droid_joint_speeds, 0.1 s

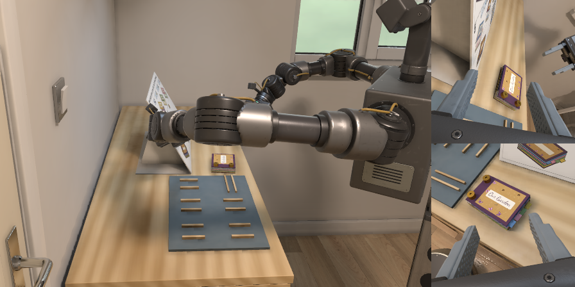R joints 94 46 -103 98 -30 19 -103, 601 -143 940, 20 76 -62, 97 -26 0, 60. L joints 103 45 -123 86 2 33 -58, 666 185 997, 29 -87 -40, -72 -48 51, 60. Torso joints 658. Base. Camera -55 1259 1483, 45 -81 -37, -87 -50 4

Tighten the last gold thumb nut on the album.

done
